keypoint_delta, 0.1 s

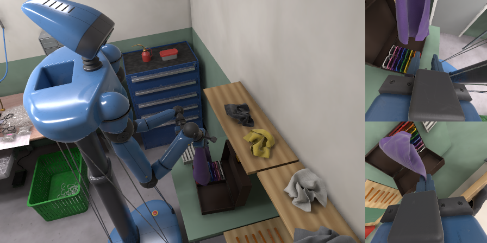R 23 1067 1027, 29 86 41, 18 -47 86, 5. L -90 1208 1165, 19 53 -83, -97 -1 -23, 32. Base. Camera 1463, -6 66 75, 100 9 0

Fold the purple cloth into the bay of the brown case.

R500500500501497505499502496 L515501499483499498496498494 B500500500
